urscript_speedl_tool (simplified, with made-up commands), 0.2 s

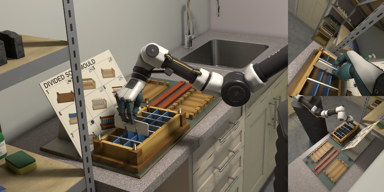R -82 680 1406, -9 99 -6, -61 -10 -79, 0, tips 14 41 124, 24 53 125, 5 55 125, -10 43 56, -22 42 51. Base. Camera 815, -2 39 92, 100 6 0

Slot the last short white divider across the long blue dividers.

speedl(in_tool([0.008, -0.004, 0.026, 0.02, -0.06, -0.02]), a=5)
rq_move(255)
set_thumb([0.000, 0.000, 0.000])
set_index([0.000, 0.000, 0.000])
set_middle([0.000, 0.000, 0.000])
set_ring([0.000, 0.000, 0.000])
set_little([0.000, 0.000, 0.000])
set_base([0.000, 0.000, 0.00])
